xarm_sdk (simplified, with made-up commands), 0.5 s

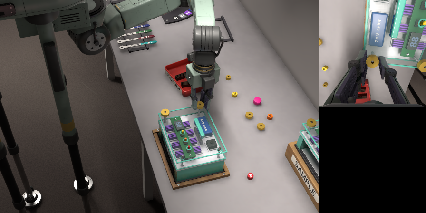R 502 -292 128, 0 0 -100, -100 -10 0, 23. Base. Camera 110 -1181 1135, 20 66 -73, 96 -28 0
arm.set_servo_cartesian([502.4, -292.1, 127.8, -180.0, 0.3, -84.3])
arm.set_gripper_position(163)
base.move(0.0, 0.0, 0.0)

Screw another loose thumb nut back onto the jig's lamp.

arm.set_servo_cartesian([502.5, -292.1, 127.9, -180.0, 0.3, -84.1])
arm.set_gripper_position(235)
